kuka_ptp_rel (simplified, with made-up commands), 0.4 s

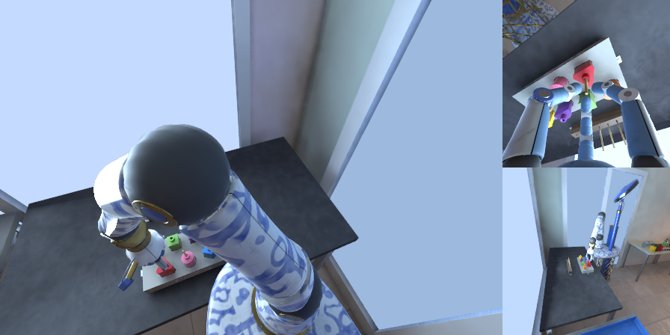R joints -52 21 -6 125 2 33 20, 322 268 148, 3 1 -100, 91 41 4, 19, tips 0 -17 146, 16 9 146, -15 8 146. Torso joints 580. Base. Camera 10 116 802, 59 -30 -75, -45 -89 0

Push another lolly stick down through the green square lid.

PTP_REL {A1 6.79, A2 4.20, A3 -2.70, A4 -12.99, A5 2.59, A6 9.41, A7 -10.76}
GRIP(21.0)
SET_thumb({thumb_x 0.0, thumb_y -1.0, thumb_z 0.0})
